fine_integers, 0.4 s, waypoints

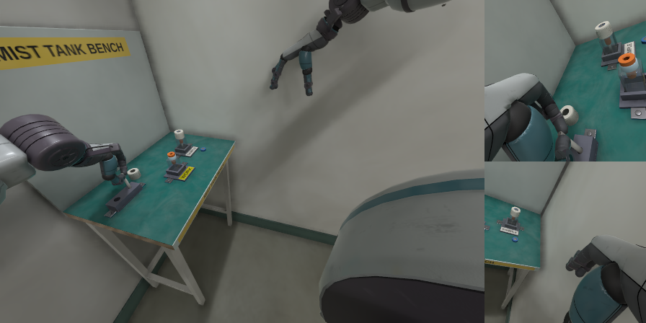R 517 -658 1104, 0 0 -100, 100 0 0, 119, tips 21 -14 152, 30 130 154, 6 130 155. L 797 -101 877, 7 -4 -100, -88 47 -8, 0, tips 24 -44 133, 27 -68 135, 8 -54 84. Base. Camera 233 -65 1250, 52 -60 -61, -75 -66 0
51720,-65819,110419,22214,22211,-7,11900,2126,-1357,15191,2995,12957,15361,573,13025,15452,79749,-10107,87720,-15926,26599,-1052,0,2409,-4445,13287,2747,-6759,13513,847,-5401,8384,0,0,0

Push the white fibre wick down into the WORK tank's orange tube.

51715,-65819,110424,22214,22211,-6,11900,2125,-1353,15192,2996,12954,15362,572,13023,15453,79676,-10294,91812,-15924,26599,-1054,0,2538,-5203,12967,2863,-6064,13113,850,-5492,7869,7,1,0
